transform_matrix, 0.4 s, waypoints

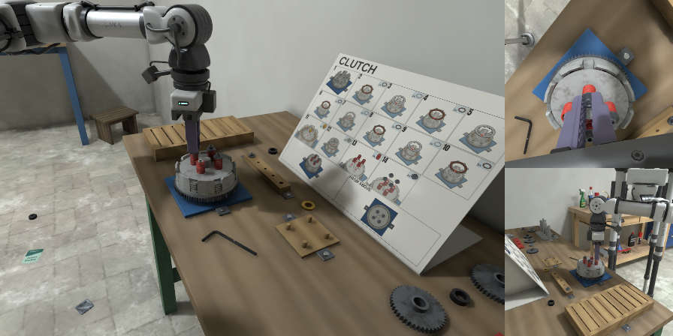R 576 -179 106, -1 1 -100, 97 24 -1, 9. Base. Camera 71 -459 392, 83 25 -51, 31 -95 5
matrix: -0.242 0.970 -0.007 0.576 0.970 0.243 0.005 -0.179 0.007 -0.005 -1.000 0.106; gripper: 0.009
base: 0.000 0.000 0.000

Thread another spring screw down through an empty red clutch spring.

matrix: -0.347 0.938 -0.002 0.576 0.938 0.347 0.003 -0.180 0.004 -0.001 -1.000 0.106; gripper: 0.024
